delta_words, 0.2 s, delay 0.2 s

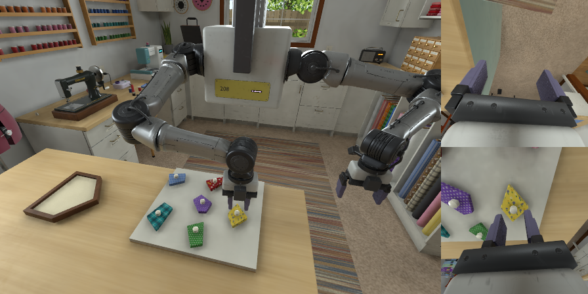R 58 475 439, 0 100 0, 100 0 -9, 36. L 424 460 462, 0 100 0, 97 0 -25, 94. Base. Camera 1398, 0 54 84, 100 -1 0

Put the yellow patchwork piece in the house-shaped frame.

R left 2 down 27 near 1 L right 0 B500500500
